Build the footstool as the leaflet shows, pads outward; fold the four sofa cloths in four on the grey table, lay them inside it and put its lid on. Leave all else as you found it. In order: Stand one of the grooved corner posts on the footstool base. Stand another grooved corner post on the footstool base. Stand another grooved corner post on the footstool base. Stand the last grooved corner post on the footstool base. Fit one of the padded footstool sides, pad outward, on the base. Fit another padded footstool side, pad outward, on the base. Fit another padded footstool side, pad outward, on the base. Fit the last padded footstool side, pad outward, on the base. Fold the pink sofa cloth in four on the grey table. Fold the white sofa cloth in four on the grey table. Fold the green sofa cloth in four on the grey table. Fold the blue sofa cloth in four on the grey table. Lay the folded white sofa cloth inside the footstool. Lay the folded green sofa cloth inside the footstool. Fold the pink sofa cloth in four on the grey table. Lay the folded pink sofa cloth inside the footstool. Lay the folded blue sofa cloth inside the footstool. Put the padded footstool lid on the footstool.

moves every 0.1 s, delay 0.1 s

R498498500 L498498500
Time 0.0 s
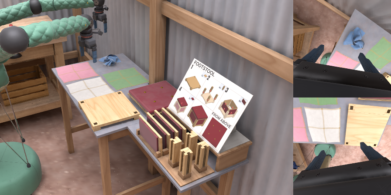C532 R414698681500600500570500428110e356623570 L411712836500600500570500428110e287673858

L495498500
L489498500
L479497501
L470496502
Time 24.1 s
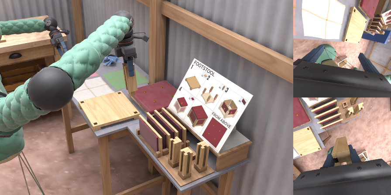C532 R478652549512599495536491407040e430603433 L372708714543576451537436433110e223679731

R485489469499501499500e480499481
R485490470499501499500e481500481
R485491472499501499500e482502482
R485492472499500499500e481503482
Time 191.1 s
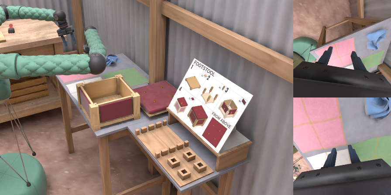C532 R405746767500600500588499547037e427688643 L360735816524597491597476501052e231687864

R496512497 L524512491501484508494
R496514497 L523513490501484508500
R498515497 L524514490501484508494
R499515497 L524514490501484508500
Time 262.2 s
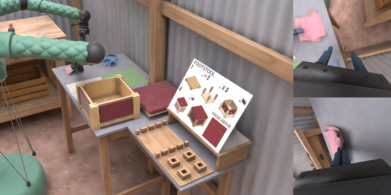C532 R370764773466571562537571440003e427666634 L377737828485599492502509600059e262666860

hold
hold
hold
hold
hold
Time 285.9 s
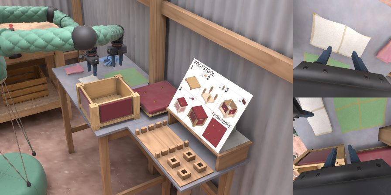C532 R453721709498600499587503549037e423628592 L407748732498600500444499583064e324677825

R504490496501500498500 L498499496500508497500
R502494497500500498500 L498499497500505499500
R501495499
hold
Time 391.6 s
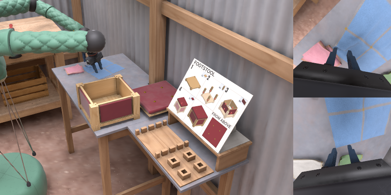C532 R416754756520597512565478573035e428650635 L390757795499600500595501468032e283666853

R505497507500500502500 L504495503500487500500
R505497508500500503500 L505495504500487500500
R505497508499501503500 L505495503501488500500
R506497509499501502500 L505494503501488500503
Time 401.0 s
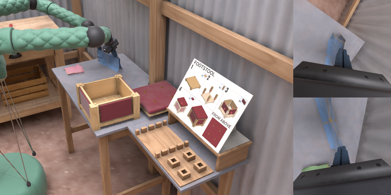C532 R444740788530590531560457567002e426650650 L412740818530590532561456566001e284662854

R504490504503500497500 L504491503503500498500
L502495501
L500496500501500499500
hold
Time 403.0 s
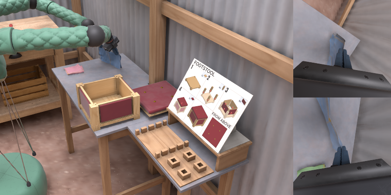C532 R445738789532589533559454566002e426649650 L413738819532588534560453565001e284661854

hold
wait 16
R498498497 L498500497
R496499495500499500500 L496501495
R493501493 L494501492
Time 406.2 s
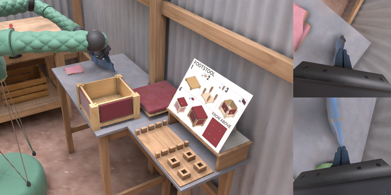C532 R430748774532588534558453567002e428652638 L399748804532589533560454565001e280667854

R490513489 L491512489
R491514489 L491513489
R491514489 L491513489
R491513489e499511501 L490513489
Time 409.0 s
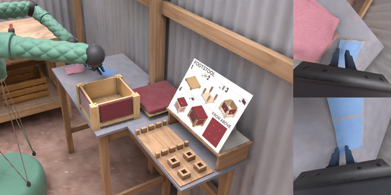C532 R419761762532589534557454568018e428666629 L388761793532589533560454565017e280674853

R495482495e501492499 L495482494
R497488496e500497502 L496489495
R499496498e500500502
hold
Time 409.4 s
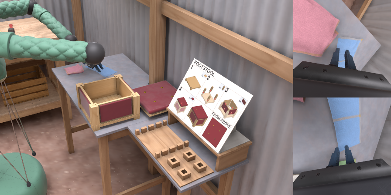C532 R418756761532589534557454568018e428663627 L387757791532589533560454565017e279673854

hold
hold
R499498498 L499498499500499500503
R498497497499500499500 L500497499
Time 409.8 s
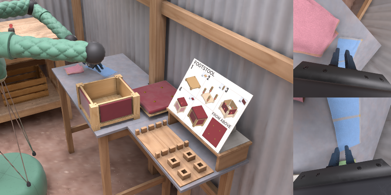C532 R418757761532589534557454568018e428663627 L387757791532589533560454566017e279673854

R498495495498499500503 L500496499499497500506
R497493493496498500500 L501495499497495500500
R497491490494497500507 L502494499496494500505
R496489488493496501500 L502493498495492500500
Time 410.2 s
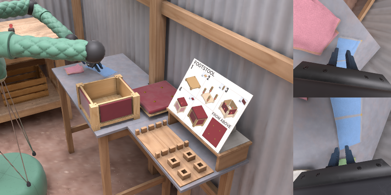C532 R418754759531590530555457572025e428660627 L388755791530590532556457571028e279673854

R495488486492496501503 L503492498494490501505
R495487485491496501500 L503492498493490501500
R495487485491495501500e500484506 L503491498493490501506
R495488485491494501500 L502492499493490501500
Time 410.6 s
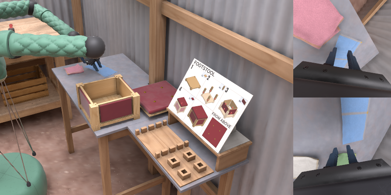C532 R416750753528594520550467580028e429653627 L389753791524593527545465582039e280673853

R495489485493494501504 L504491498494490500500
R494493485494493501500 L505496498495489500500
R495493486496491502500 L507496497495489501504
R495494486496490502500 L508498497496489501500
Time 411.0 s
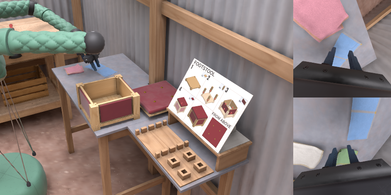C532 R414746747525596515542476588032e429648625 L391750790520596522531473591043e281674853

R495496486497491502500 L509499497496489500500
R494495486497491502500 L509499497496488500500
R495495486497490502503 L508499498497488501504
R494495487497490502500e499494495 L509499497497489501500
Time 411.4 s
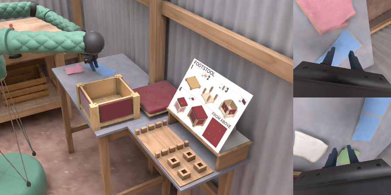C532 R412745741520597513529481594032e429646619 L395751790515597520515478596047e285676850

R494495487497491501504 L509499497496489500500e514506494
R495495486496491501500 L508499497496489500500
R495493486496491502500 L509497498496488500504
R494496486497491502500 L508501497496489501500
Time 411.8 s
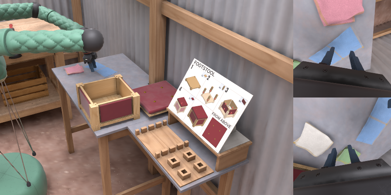C532 R410743736516598511516486598036e428642616 L399751789511598516498484599051e289678849

R495495487497490502500 L509499497497489501500
R495495487497490502500 L509499497497489501500
R494495486496491502503 L509500497496489500504
R494495486496491502500 L509500498496488500500
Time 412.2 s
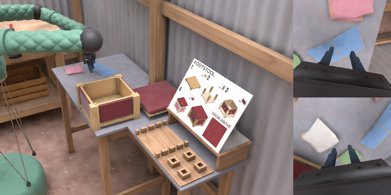C532 R408742730512599508502491600036e428640612 L404751788508599512482489598055e292680847

R494495487497490502504 L508499497496488501500
R495496487497490502500 L508499497496489501500
R495496487497491501500 L509499497496489500504
R494497488497491501500 L509499498497488500500
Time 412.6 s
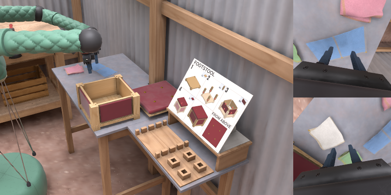C532 R406740725509599505488496599040e427638607 L408752787505600507465495594059e295683844

R493499490498490502500 L508500498497489500500
R493500492498490502500e500500501 L506502499497489501500
R493500493498490502503 L504503499497488501500
R493500494498491502500 L503503500498488500500
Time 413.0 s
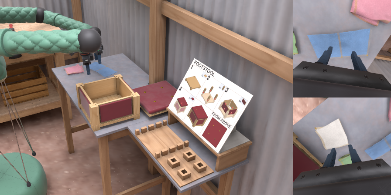C532 R403740721506600504473498596040e427637606 L411753786503600503450498586059e297685843

R493501493498491502500 L502504501499488500503
R492502493498490502500 L502504501499488501500
R492502493499490502500 L502505501499489501504
R494501494499492502500 L502504501499490501500
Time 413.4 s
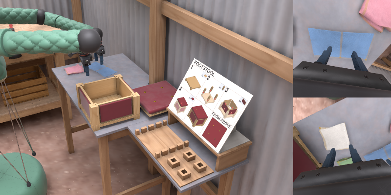C532 R401742718502600502460499592043e427638604 L412755787501600502435499576063e298688841

R495500495499493501500 L501503500499491501500
R496500496499494501500 L500501500499493500500
R496499497 L500501501499496500500
R497499499499499500500
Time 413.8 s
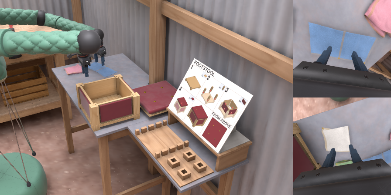C532 R399742717500600501453500588043e427638603 L413757787500600500428500569063e299689841

hold
R499499500
hold
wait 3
R499499501 L498498501
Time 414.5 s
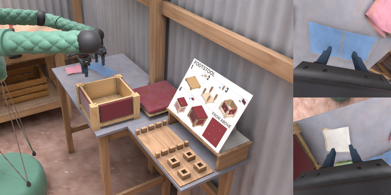C532 R399742717501600500452500588043e427638604 L413757787500600500428500569063e299689840

hold
hold
hold
L499502499
L499505499
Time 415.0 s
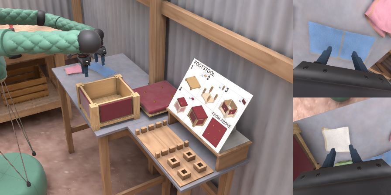C532 R399742717501600500452500588043e427638604 L413757787500600500428500569063e298689841

L499510499
L500513500e506506494
L500515499500499500500e506506494
L499514499
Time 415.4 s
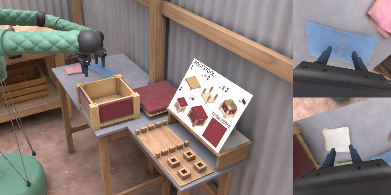C532 R399742717501600500452500588043e427638604 L413762787500600500428500569063e299691840

L498511499
R498498500 L499507500
hold
L499500499
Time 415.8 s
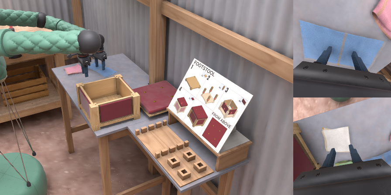C532 R399742717501600500452500588043e427638604 L413767787500600500427500568063e299693839

hold
L499499500
hold
hold
L499500500
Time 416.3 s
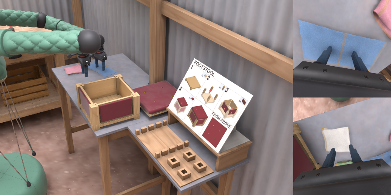C532 R399742717501600500452500588043e427638604 L413767787500600500427500568063e299693839

L499502500
L499505499
L499505499
L498507500
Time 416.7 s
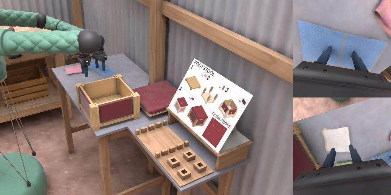C532 R399742717501600500452500588043e427638604 L413768787500600500427500568063e299693839

L499508500
L499509500
L498510500
hold
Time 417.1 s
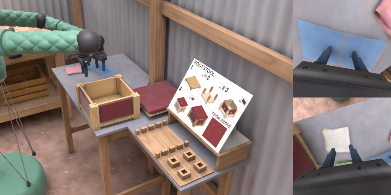C532 R399742717501600500452500588043e427638604 L413768787500600500427500568063e299694838

hold
L498509500500500500494
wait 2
L498509500
L498509500500500500495
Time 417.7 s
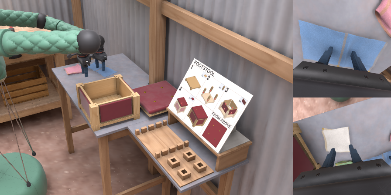C532 R399742717501600500452500588043e427638604 L414768787500600500427500569058e299694838

hold
hold
hold
L498509500500500500495
hold
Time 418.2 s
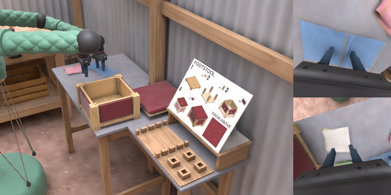C532 R399742717501600500452500588043e427638604 L414768787500600500427500569049e299694838

hold
hold
L497509500500500500494
hold
hold
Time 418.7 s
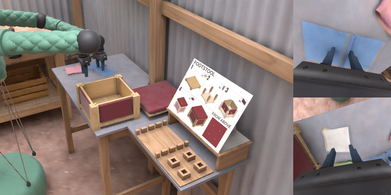C532 R399742717501600500452500588043e427638604 L414768787500600500427500569043e299694838

hold
L497510500500500500494
hold
L497509500
hold
L497510500500500500495
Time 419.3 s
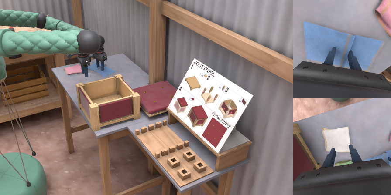C532 R399742717501600500452500588043e427638604 L414768787500600500427500569038e299694838

hold
L497509500
hold
L497510500500500500494
hold
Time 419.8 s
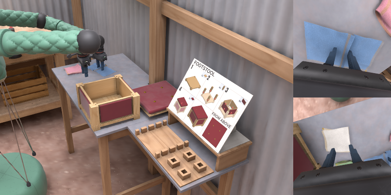C532 R399742717501600500452500588043e427638604 L414768787501600500427500569029e299694838

L497509500
hold
L497510500500500500494
hold
hold
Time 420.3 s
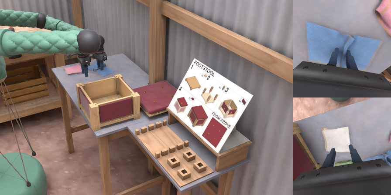C532 R399742717501600500452500588043e427638604 L414768787501600501427500569024e299694838

L497509500
L497509500499500501494
hold
L497510500500500500500
hold
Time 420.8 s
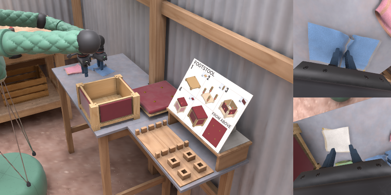C532 R399742717501600500452500588043e427638604 L414768787500600500427500569018e299694838

L497510500500500500494
hold
hold
L497509500
L497509500500500500496
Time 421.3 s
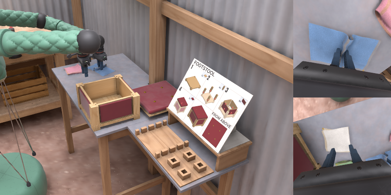C532 R399742717501600500452500588043e427638604 L414768787500600500427500569013e299694838

L497510500
hold
hold
L498509500500500500495
L497510500500500500495
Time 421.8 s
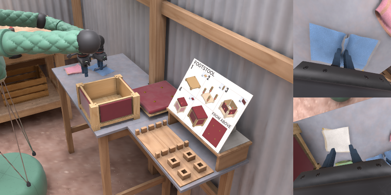C532 R399742717501600500452500588043e427638604 L414768787500600500427500569004e299694838

hold
L498509500
hold
L498510500
hold
hold
L498509500
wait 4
L498510500
hold
L498509500
hold
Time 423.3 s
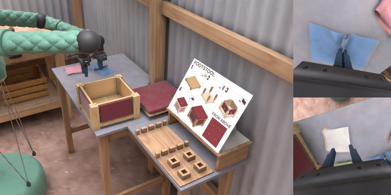C532 R399742717501600500452500588043e427638604 L414768787500600500428500569003e299694838

hold
L498510500
hold
L498509500
hold
hold
hold
L498510500
hold
L498509500
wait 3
L498510500
hold
L498509500
hold
hold
L498510500
hold
L498509500
hold
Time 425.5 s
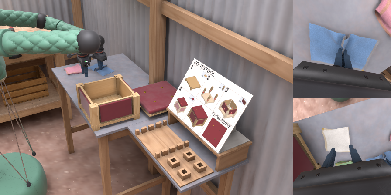C532 R399742717501600500452500588043e427638604 L414768787500600500428500569003e299694838

hold
hold
L498510500
hold
L498509500
hold
hold
L498510500
hold
L498509500
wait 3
L498510500
hold
hold
L498500500
L498501500
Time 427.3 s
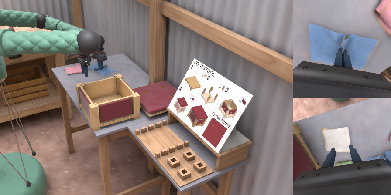C532 R399742717501600500452500588043e427638604 L413768787500600500428500569002e299694838

hold
hold
hold
hold
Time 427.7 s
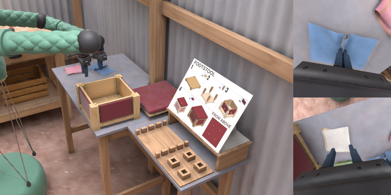C532 R399742717501600500452500588043e427638604 L414768787501600500427500569003e299694839

hold
L498499499499500500500
L498495499498500499500
L499489500497500498500
L500485500496500496500
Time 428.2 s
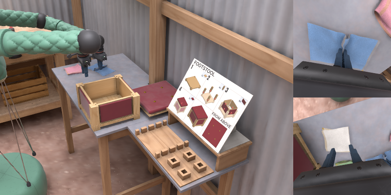C532 R399742717500600500452500588043e427638604 L413767787501600498427502569002e297693840

L501484499495500495500
L502485499494500494500
L502487500494500494500
L503489500494500494500
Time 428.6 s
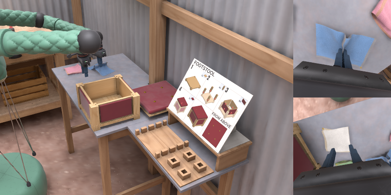C532 R399742717501600500452500588043e427638604 L414761787509599491428513568002e293693842

L503489499494500493500
L502489499494500493500
L502489499494500493500
L502489499494500494500
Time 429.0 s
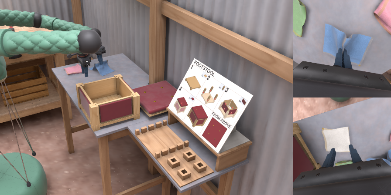C532 R399742717501600500452500588043e427638604 L416757787518597482430525567002e288695844

L502488499494500494500
L503489499493500493500
L503489498493500493500
L503488499494500493500
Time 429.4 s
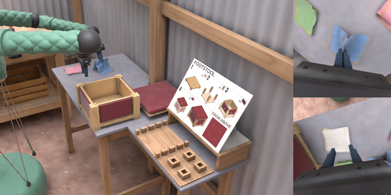C532 R399742717501600500452500588043e427638604 L417753786527592473433538564002e283696846

L503488499494500494500
L503489499494500494500
L503490498494500493500
L504490498494499493500
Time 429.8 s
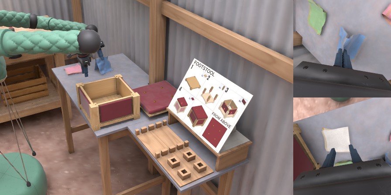C532 R399742717501600500452500588043e427638604 L419748786536587465437550560002e279698846

L504491498494500494500
L504490498494500493500
L504490498494500493500
L503490498494500493500
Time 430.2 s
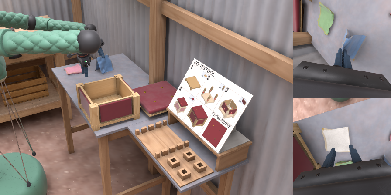C532 R399742717501600500452500588043e427638604 L421744785544580458442561555002e275701846

L503490498494500494500
L502492498495500495500
L502493498496500496500
L501496498
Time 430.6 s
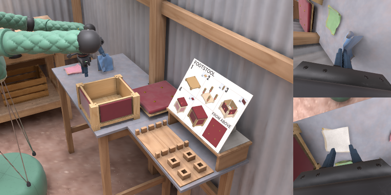C532 R399742717501600500452500588043e427638604 L422741785550572452447569549002e273704846

L500497498499500499500
hold
hold
hold
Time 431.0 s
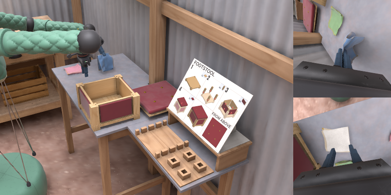C532 R399742717501600500452500588043e427638604 L423741785551571451448571549002e273704846

hold
hold
hold
hold
